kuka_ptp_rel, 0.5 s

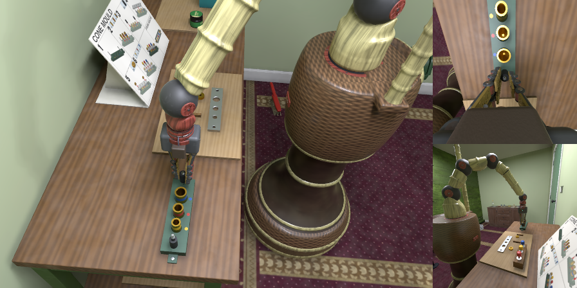R joints -35 33 33 77 1 37 -52, 550 361 75, 0 1 -100, 100 -6 0, 18. Torso joints 267. Base. Camera 487 881 835, -3 -64 -77, -100 -1 5

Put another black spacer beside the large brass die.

PTP_REL {A1 0.10, A2 1.21, A3 0.43, A4 -0.58, A5 0.03, A6 -1.08, A7 -0.13}
GRIP(9.9)
